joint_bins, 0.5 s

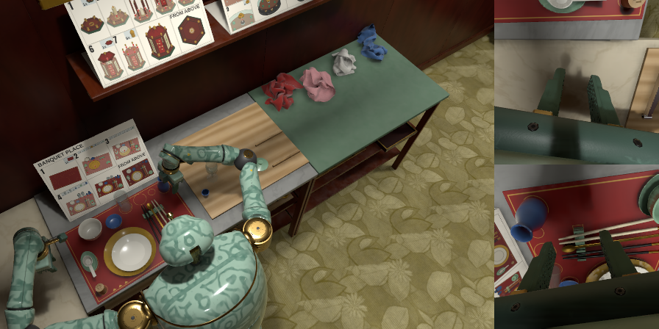R joints 105 34 -76 99 -124 118 -69, 536 -120 143, 1 16 -99, -100 -9 -2, 55. L joints 116 71 -79 105 155 -142 -14, 472 391 194, -1 0 -100, -96 26 1, 29. Torso joints 197. Base. Camera -292 161 1627, 41 -34 -84, -60 -80 3

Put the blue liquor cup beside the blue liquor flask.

122 191 111 186 120 123 107 127 128 128 128 128 128 128 128 67 128 128 128 128
